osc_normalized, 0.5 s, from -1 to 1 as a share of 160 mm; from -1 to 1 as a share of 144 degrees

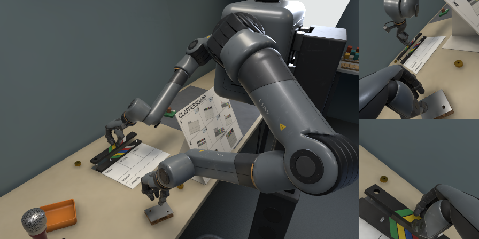R 563 80 60, 6 3 -100, 100 -1 6, 9, tips 18 34 122, 24 56 122, 6 64 125, -14 43 56. L 221 264 77, -1 0 -100, -92 39 0, 16, tips 17 -31 124, 25 -63 125, 6 -63 125, -13 -40 67. Base. Camera -115 779 711, 41 -77 -49, -87 -49 4

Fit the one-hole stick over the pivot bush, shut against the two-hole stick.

[-0.003, 0.005, -0.076, 0.003, -0.004, 0.000, 1.00, 0.000, 0.000, 0.000, 0.000, 0.000, 0.000, 0.000, 0.000, 0.000, 0.000, 0.000, 0.000, 0.000, 0.000, 0.000, 0.000, 0.000, 0.000, 0.66, 0.000, 0.000, 0.000, 0.000, 0.000, 0.000, 0.000, 0.000, 0.000, 0.000, 0.000, 0.000, 0.000, 0.000, 0.000]
